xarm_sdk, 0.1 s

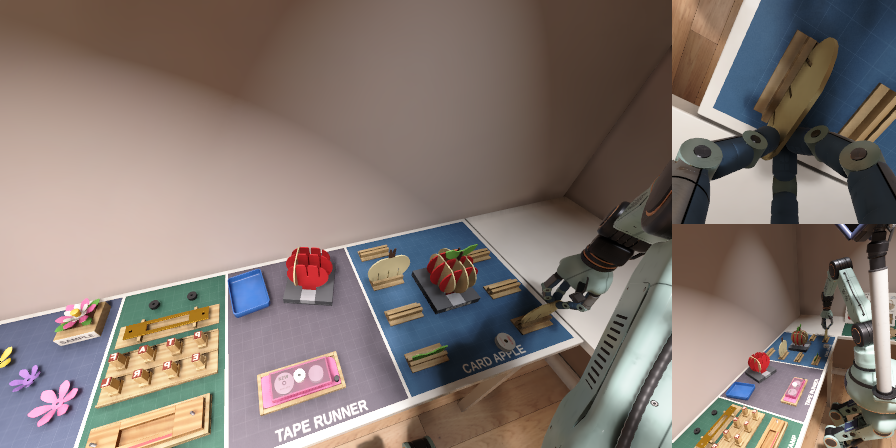R 251 -441 100, 1 -1 -100, 100 1 1, 4, tips 0 -12 147, 8 5 147, -6 4 147. Base. Camera 55 187 689, 71 -20 -68, -28 -96 0
arm.set_servo_cartesian([250.7, -441.3, 100.0, 179.5, 0.5, 90.4])
arm.set_gripper_position(23)
arm.move_thumb(0.0, -12.2, 146.8)
arm.move_index(8.5, 5.2, 146.5)
arm.move_middle(-6.3, 4.3, 147.0)
base.move(0.0, 0.0, 0.0)

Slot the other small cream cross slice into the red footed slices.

arm.set_servo_cartesian([250.7, -441.3, 114.0, 179.5, 0.5, 90.4])
arm.set_gripper_position(0)
arm.move_thumb(0.0, 2.8, 139.8)
arm.move_index(-8.5, -4.8, 135.5)
arm.move_middle(8.7, -4.7, 136.0)
base.move(0.0, 0.1, 0.0)
